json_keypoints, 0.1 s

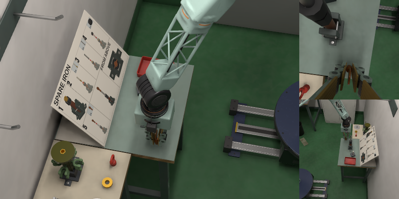R 713 504 51, 0 0 -100, -100 0 0, 16. Camera 502 1275 1675, 14 -49 -86, -98 -21 -4
{"arm": {"points": [713.2, 503.8, 171.3, 731.5, 503.9, 51.3, 695.2, 504.0, 51.3]}}

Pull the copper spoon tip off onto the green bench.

{"arm": {"points": [713.2, 503.9, 163.7, 728.2, 503.9, 43.8, 698.5, 504.0, 43.7]}}
